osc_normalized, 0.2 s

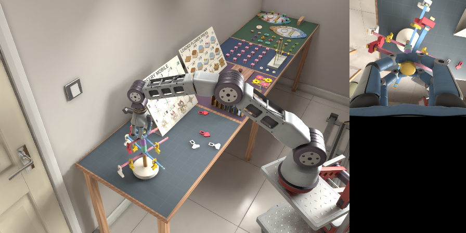R 817 -461 1031, -1 0 -100, -77 -64 1, 0, tips 18 -6 130, 18 4 131, -18 5 131, -18 -5 131. Base. Camera 1164 559 2047, -34 -68 -64, -89 45 0

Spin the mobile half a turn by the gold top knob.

[-0.001, -0.001, -0.003, -0.009, -0.008, -0.085, 1.00, 0.000, 0.000, 0.000, 0.000, 0.000, 0.000, 0.000, 0.000, 0.000, 0.000, 0.000, 0.000, 0.000, 0.000, 0.000]
